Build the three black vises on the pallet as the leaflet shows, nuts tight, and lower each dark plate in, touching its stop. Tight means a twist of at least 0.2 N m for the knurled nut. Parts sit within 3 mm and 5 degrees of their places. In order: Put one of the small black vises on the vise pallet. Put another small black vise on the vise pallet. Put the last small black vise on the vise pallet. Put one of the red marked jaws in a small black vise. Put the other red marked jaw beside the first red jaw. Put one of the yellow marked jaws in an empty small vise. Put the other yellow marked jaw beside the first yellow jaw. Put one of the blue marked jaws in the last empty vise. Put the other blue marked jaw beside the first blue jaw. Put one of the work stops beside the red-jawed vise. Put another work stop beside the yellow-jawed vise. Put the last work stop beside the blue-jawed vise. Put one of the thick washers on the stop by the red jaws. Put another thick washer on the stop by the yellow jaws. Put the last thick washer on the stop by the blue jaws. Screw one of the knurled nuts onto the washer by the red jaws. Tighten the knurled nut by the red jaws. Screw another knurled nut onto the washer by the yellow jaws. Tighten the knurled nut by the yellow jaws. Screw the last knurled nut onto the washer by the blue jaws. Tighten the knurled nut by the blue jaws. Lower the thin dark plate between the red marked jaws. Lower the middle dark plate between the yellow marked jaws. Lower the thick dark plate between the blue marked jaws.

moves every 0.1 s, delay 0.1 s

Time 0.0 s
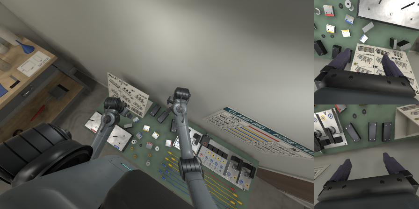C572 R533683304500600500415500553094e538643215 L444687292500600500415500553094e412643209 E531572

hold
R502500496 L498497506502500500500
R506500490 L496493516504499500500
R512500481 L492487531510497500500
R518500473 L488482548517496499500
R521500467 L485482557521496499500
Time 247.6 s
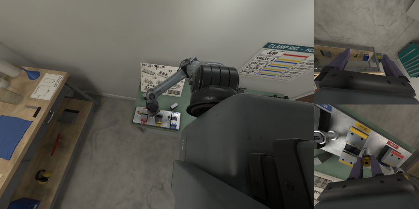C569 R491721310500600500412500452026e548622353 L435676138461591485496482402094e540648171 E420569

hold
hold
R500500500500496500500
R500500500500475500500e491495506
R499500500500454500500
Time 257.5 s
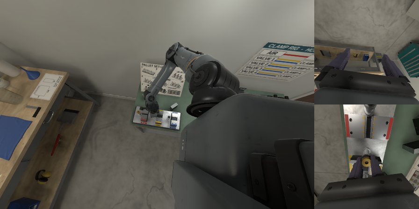C569 R491721311500600500512500599026e528609363 L435676138461591485496482402094e540648171 E420569

R500500499500553500500
R500500499500553500500
R500500499500553500500
R500500499500554500500e505503498
R500500499500554500500
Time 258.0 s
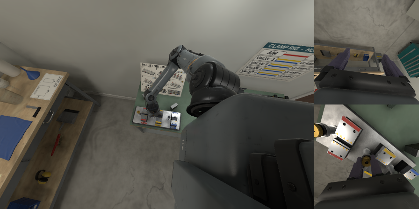C569 R491721311500600500591500542026e532612361 L435676138461591485496482402094e540648171 E420569

R500500500500553500500
R500500500500554500500
R500501500500555500500
R500501500500555500500
R500501501500554500500
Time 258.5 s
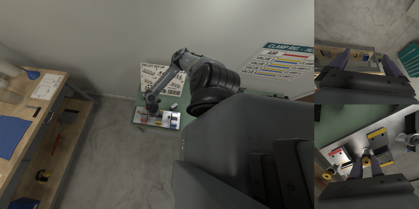C569 R491722310500600500583500444027e537615360 L435676138461591485496482402094e540648172 E420569

R501501500500554500500
R500500500500555500500e507506496
R500500500500542500500
R500500500500520500500
hold
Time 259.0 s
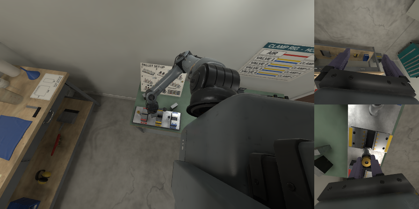C569 R491721311500600500511500401026e540617358 L435676138461591485496482402094e540648171 E420569

hold
R500500500500523500500
R500501500500544500500
R500501500500550500500
R500501499500550500500
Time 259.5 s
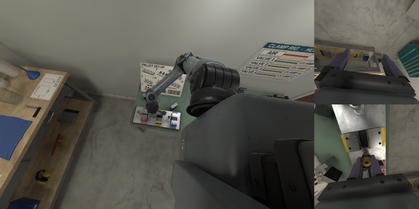C569 R491722311500600500468500405027e543619356 L435676138461591485496482402094e540648171 E420569

R500501499500551500500
R500500499500548500500e509506494
R500500500500530500500
R499500500500511500500
hold
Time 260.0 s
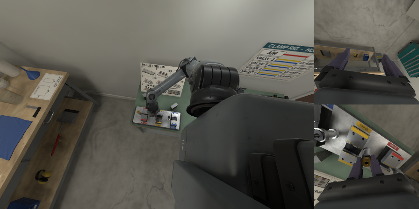C569 R491722310500600500413500451026e547622353 L435676138461591485496482402094e540648171 E420569

hold
R500500500500501500514
R500500500500500500508
hold
hold
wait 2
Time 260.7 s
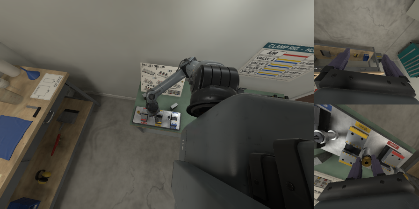C569 R491722310500600500413500452034e547622353 L435676138461591485496482402094e540648171 E420569

R500499500
R500491500
R503481500
R518475499500495500500
R537476496500488500500
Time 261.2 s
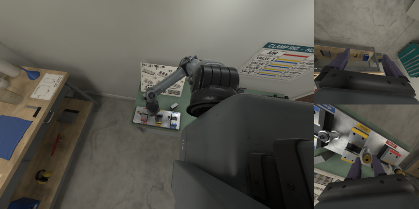C569 R494714310500600500414500449034e549618356 L435676138461591485496482402094e540648171 E420569

R552487494500481500500
R559499493500475500505
R561505493500470500500
R560507493499467500500
R559507493499465500500
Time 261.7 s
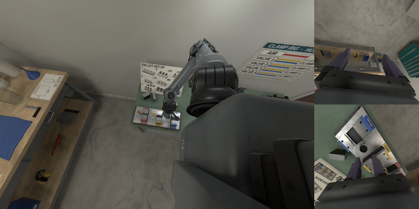C569 R526713306500600500449500414039e560601365 L435676138461591485496482402094e539648172 E420569

R558507494500463500500
R557507494500463501500
R556507494500463501500
R557506494500463501500
R559507494500462501500
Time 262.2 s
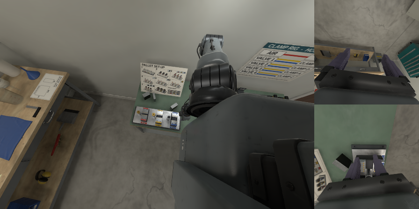C569 R558717303500600500517499401039e568596364 L435676138461591485496482402094e540648172 E420569

R560507494500462501500
R561508493500464500500
R560509493501467500500e517514485
R558510493501470501500
R553517494500475500500
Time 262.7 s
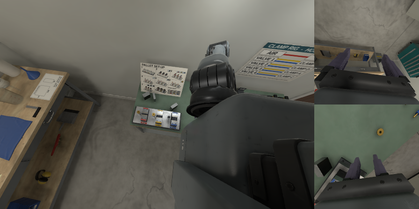C569 R592722299500600500574500433039e578603356 L435676138461591485496482402094e540648171 E420569

R547526495500480500500
R532535496500488500500
R520540497
R508536499
R503527500
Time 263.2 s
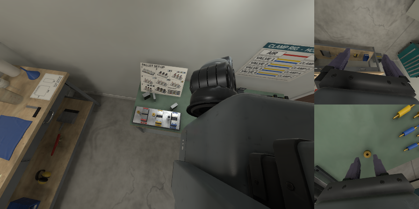C569 R608738297500600500586500449039e584612345 L435676138461591485496482402094e540648171 E420569

R501515501
hold
R499500500
hold
hold
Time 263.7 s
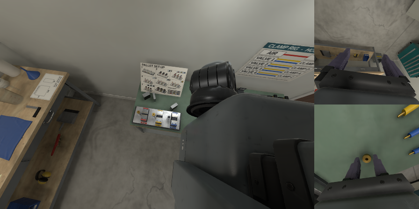C569 R608744297500600500586500448039e585616341 L435676138461591485496482402094e540648171 E420569

R500502500
R501504500
R501504500
R500504500
R499504500
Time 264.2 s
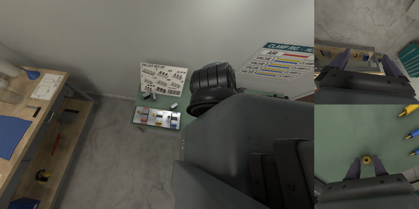C569 R608745297500600500586500448039e585617340 L435676138461591485496482402094e540648171 E420569

R500504500
R501504500
R500504500
R500504499
R500504500
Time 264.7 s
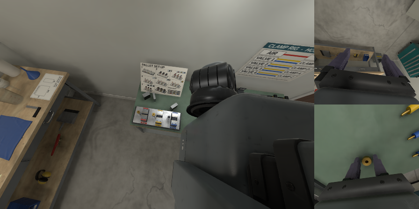C569 R608748297500600500586500448039e585619338 L435676138461591485496482402094e540648171 E420569

R500503500
hold
hold
R500500500500500500461
hold
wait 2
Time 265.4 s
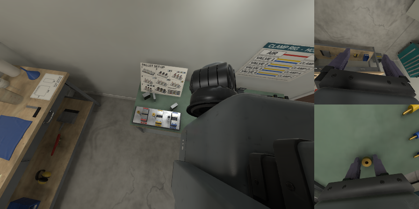C569 R608749297500600500586500448035e585619338 L435676138461591485496482402094e540648171 E420569

hold
hold
R500499500
R500491500
R499481501
R494466502500495500500
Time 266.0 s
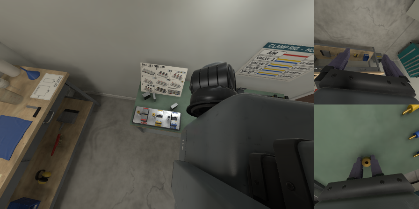C569 R608746297500600500586500448026e585617340 L435676138461591485496482402094e540648171 E420569

R485453502500488500500
R472453503500478500500
R459461504500468501500
R451473504500462501500
R450482504500460500500
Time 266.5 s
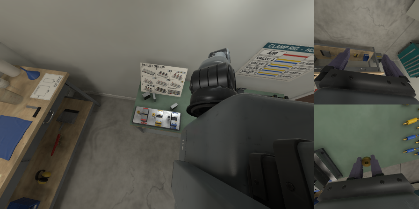C569 R593723298501600500599499486026e576604356 L435676138461591485496482402094e540648171 E420569

R450487504500460500500
R452489504499460501500
R453490505499460500500
R453490505500461500500
R452490504500461500500
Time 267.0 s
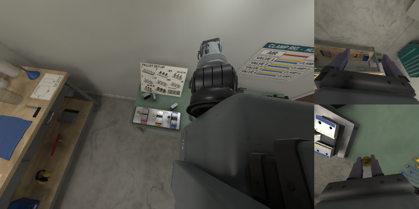C569 R566716301501600500581500559026e564598364 L435676138461591485496482402094e540648171 E420569

R452489504500460500500
R448489505500461500500
R445489505499462500500
R444495505499468500500
R448503506500476500500e477512499
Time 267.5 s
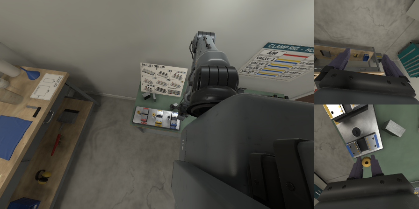C569 R538711304500600500519500598026e553595368 L435676138461591485496482402094e540648171 E420569

R464512503500486499500
R483518502
R496514500
hold
hold
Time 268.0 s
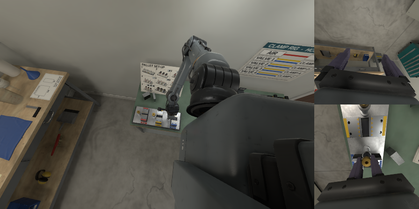C569 R524717305501600500502500600026e548602367 L435676138461591485496482402094e540648171 E420569

hold
hold
R500500500
R500501500
R499503500
R500504500
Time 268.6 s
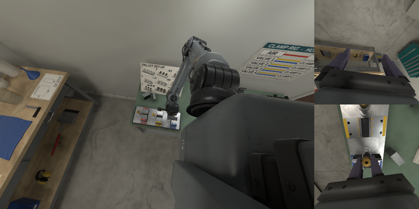C569 R524717305501600500502500600026e548602366 L435676138461591485496482402094e540648171 E420569

R500505500
R500505500
R500505500
R500505500
R500503500
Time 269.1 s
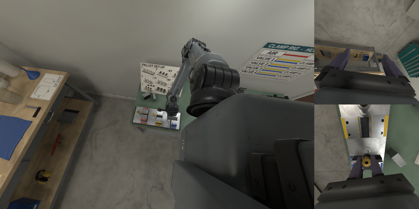C569 R524720305501600500502500600026e548604366 L435676138461591485496482402094e540648171 E420569

R500500500
hold
hold
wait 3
R500500500500523500500
R500500500500546500500
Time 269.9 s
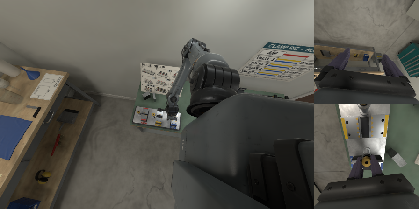C569 R524720305501600500517500599026e548604365 L435676138461591485496482402094e540648171 E420569

R500500500500554500500
R500500500500554500500
R500500500501554500500
R500500500501555500500
R500500499500554500500
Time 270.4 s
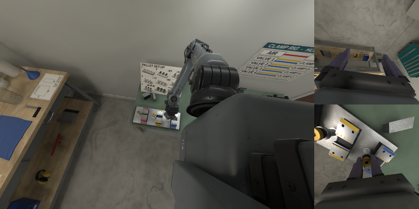C569 R524720305500600500594500535026e553605364 L435676138461591485496482402094e540648171 E420569

R499500499500554500500
R499500499500555500500
R499500499500554500500
R499500499500554500500
R499500499500555500500
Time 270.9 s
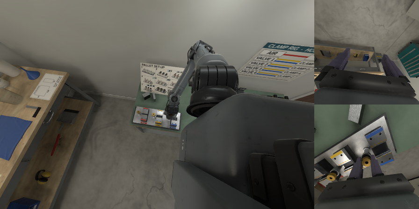C569 R524720305500600500578500437026e557606363 L435676138461591485496482402094e540648171 E420569

R499500499500555500500
R499500500500554500500
R499500500500554500500
R499500500500554500500e508504495
R499500500500554500500
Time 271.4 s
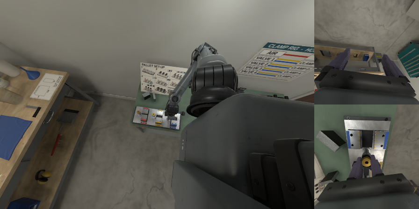C569 R525720305500600500484500401026e563607361 L435676138461591485496482402094e540648171 E420569

R499500500500554500500
R499500500500555500500
R499500500500555500500
R499500500500555500500
R499500500500551500515
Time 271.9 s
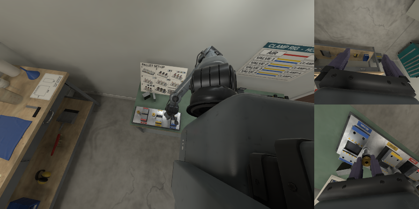C569 R524720305500600500406500465026e571609355 L435676138461591485496482402094e540648171 E420569

R499500501500531500508
R499500501500510500500
hold
hold
hold
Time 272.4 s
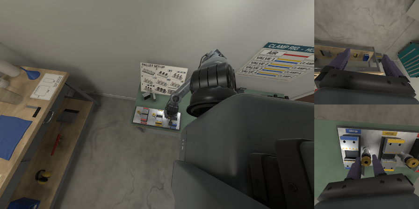C569 R524720305500600500400500492034e575610353 L435676138461591485496482402094e540648171 E420569

R501500499500496500500
R500500499500476500500
R500500500500455500500
R500500501500446500500
R500500500500444500500
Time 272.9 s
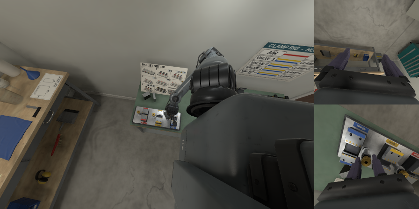C569 R524720305500600500421500439034e569609357 L435676138461591485496482402094e540648171 E420569

R500500499500444499500
R500500500500445499500
R500500501500445500500
R501500500499445500500
R500500500499444500500
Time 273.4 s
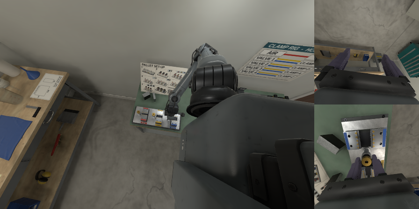C569 R524720305500600500516500401034e561607361 L435676138461591485496482402094e540648171 E420569

R500500500500444500500
R500500500500445500500
R500500499500445500500
R500500500500444500500
R500500500500444500500
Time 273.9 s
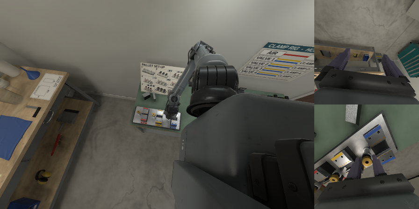C569 R524720305500600500594500467034e556606363 L435676138461591485496482402094e540648171 E420569

R500500500500445500500
R501500500500445500500
R501500500500444500500
R500500500500444500500
R499500500500445500500
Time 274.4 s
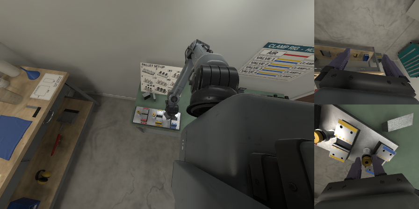C569 R524720305500600500574500567034e552605365 L435676138461591485496482402094e540648171 E420569

R500500500500445500500
R500500500500444500500
R500500500500448500466
R500500500500468500500
hold
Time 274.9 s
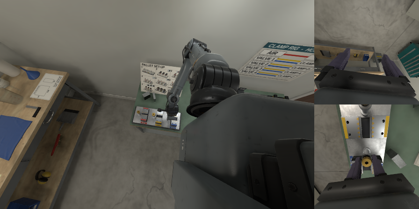C569 R524720305500600500492500600030e549604365 L435676138461591485496482402094e540648171 E420569

hold
R500500500500504500500
R500500500500524500500
R500500500500545500500e502500499
R500500500500554500500
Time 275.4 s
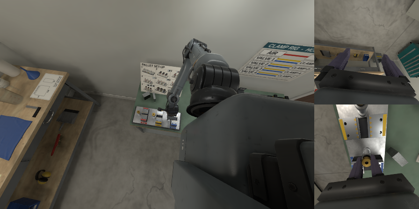C569 R524720305500600500527500596026e549604365 L435676138461591485496482402094e540648171 E420569

R500500500500555500500
R500500500500556500500
R500500499500556500500
R500500499500556500500
R500500499500555500500
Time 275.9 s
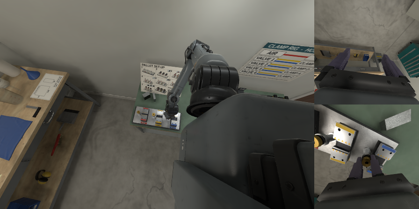C569 R524721305500600500597499523026e553605364 L435676138461591485496482402094e540648171 E420569

R499500499500556500500
R499500499500556500500
R499500499500556500500
R499500499500556500500
R499500499500555500500
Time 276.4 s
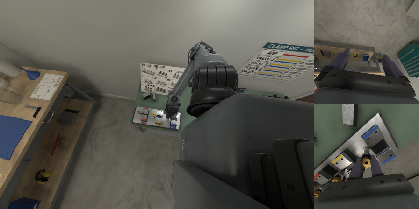C569 R525721305500600500567500425026e558606362 L435676138461591485496482402094e540648172 E420569

R499500499500556500500
R498500499501556500500e508503497
R498500500501556500500
R498500500500556500500
R498500500500555501500
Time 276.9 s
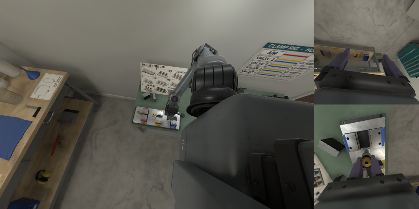C569 R525721305501600500466500406026e564608360 L435676138461591485496482402094e540648171 E420569

R498500500501556500500
R498500500501556500500
R498500500501555501500
R499500501501552500500
R499500501500532500500e510503492
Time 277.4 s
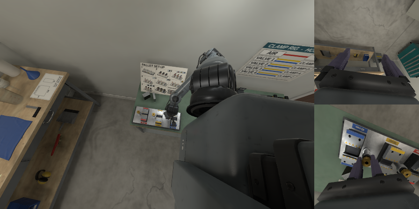C569 R524721305500600500404500473026e572610355 L435676138461591485496482402094e540648171 E420569

R499500501500511500500
hold
hold
R499500501500499500515
R499500501500499500508
hold
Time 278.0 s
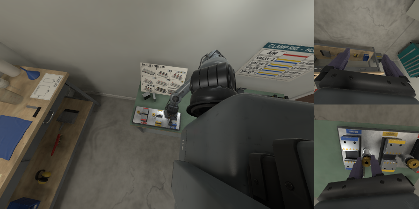C569 R524721305500600500400500492030e575611353 L435676138461591485496482402094e540648171 E420569

hold
R501500500500500500500
hold
R500500499500496500500
R500500499500476500500
